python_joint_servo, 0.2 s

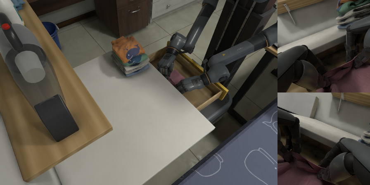R joints -32 -5 -23 80 -46 11 48, 372 -30 676, 32 39 -87, 92 11 39, 0, tips 16 36 125, 24 50 125, 6 54 126, -13 49 121. L joints -31 5 -30 89 -5 2 17, 368 56 676, 32 -39 -86, -92 10 -38, 0, tips 16 -37 125, 24 -52 125, 6 -52 125, -13 -49 121. Torso joints 718. Base. Camera 879 423 1496, -34 -47 -82, -81 58 0
right.servo_j([-0.550, -0.081, -0.407, 1.390, -0.803, 0.184, 0.833])
right.gripper.move(0.000)
right.move_thumb(0.016, 0.036, 0.125)
right.move_index(0.024, 0.050, 0.125)
right.move_middle(0.006, 0.054, 0.126)
right.move_ring(-0.013, 0.049, 0.121)
left.servo_j([-0.535, 0.089, -0.531, 1.548, -0.083, 0.043, 0.292])
left.gripper.move(0.000)
left.move_thumb(0.016, -0.037, 0.125)
left.move_index(0.024, -0.052, 0.125)
left.move_middle(0.006, -0.052, 0.125)
left.move_ring(-0.013, -0.049, 0.121)
torso.move(0.718)
base.move(0.000, 0.000, 0.000)

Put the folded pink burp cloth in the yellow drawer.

right.servo_j([-0.559, -0.065, -0.423, 1.413, -0.783, 0.171, 0.826])
right.gripper.move(0.001)
right.move_thumb(0.017, 0.039, 0.123)
right.move_index(0.025, 0.057, 0.125)
right.move_middle(0.006, 0.056, 0.124)
right.move_ring(-0.013, 0.056, 0.121)
left.servo_j([-0.547, 0.095, -0.533, 1.564, -0.086, 0.036, 0.293])
left.gripper.move(0.002)
left.move_thumb(0.017, -0.038, 0.123)
left.move_index(0.024, -0.057, 0.125)
left.move_middle(0.006, -0.056, 0.125)
left.move_ring(-0.013, -0.054, 0.121)
